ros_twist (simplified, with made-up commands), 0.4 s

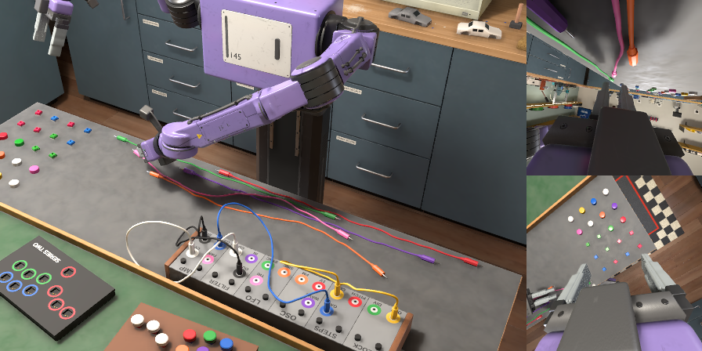R 354 -478 251, 39 -18 -90, -43 -90 0, 94. L 400 -161 52, -32 -75 -58, 92 -40 0, 20. Base. Camera 1394 691 972, -70 -37 -62, -46 89 0

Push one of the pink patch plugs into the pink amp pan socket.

right_twist: {linear: {x: 0.000, y: 0.000, z: 0.000}, angular: {x: 0.00, y: 0.00, z: 0.00}}
right_gripper: {position: 0.094}
left_twist: {linear: {x: -0.005, y: -0.011, z: -0.004}, angular: {x: 0.00, y: 0.00, z: 0.02}}
left_gripper: {position: 0.020}
cmd_vel: {linear: {x: 0.000, y: 0.000}, angular: {z: 0.000}}
